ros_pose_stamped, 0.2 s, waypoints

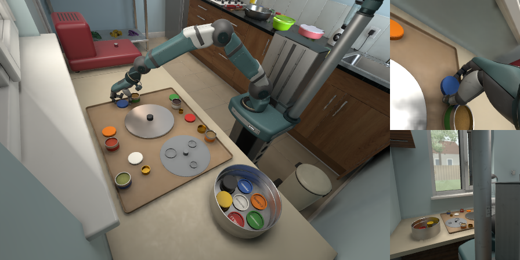R 655 -339 19, 0 0 -100, 86 -51 0, 35, tips 15 12 124, 15 80 125, 6 44 74. Base. Camera 815 434 626, -46 -53 -71, -83 54 14
pose: {position: {x: 0.6555, y: -0.3387, z: 0.0191}, orientation: {x: 0.870, y: 0.494, z: 0.000, w: 0.001}}
gripper: {position: 0.0349}
thumb: {thumb_x: 0.0146, thumb_y: 0.0122, thumb_z: 0.1245}
index: {index_x: 0.0148, index_y: 0.0803, index_z: 0.1254}
middle: {middle_x: 0.0062, middle_y: 0.0438, middle_z: 0.0742}
base: {forward: 0.0000, left: 0.0000, turn_left: 0.000}

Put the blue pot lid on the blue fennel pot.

pose: {position: {x: 0.6571, y: -0.3325, z: 0.0253}, orientation: {x: 0.869, y: 0.494, z: 0.001, w: 0.000}}
gripper: {position: 0.0187}
thumb: {thumb_x: 0.0158, thumb_y: 0.0255, thumb_z: 0.1235}
index: {index_x: 0.0161, index_y: 0.0660, index_z: 0.1239}
middle: {middle_x: 0.0062, middle_y: 0.0439, middle_z: 0.0695}
base: {forward: 0.0004, left: 0.0000, turn_left: 0.001}
